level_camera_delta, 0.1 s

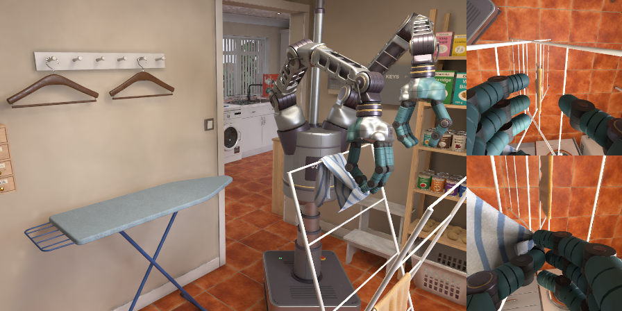R 465 418 1182, 2 98 -22, 71 -16 -69, 0, tips 0 -13 231, 37 -5 230, 0 14 237, -37 0 230. L 715 298 1352, 7 99 -8, 71 -11 -69, 45, tips 0 38 232, 37 -36 235, 0 -36 235, -37 -36 235. Camera 1646, 0 25 97, 100 1 0

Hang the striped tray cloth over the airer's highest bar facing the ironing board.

R494520504502500500500t500516492i500500500m500482493r500500500 L500501499500501500501t500501500i500500500m500500500r500500500
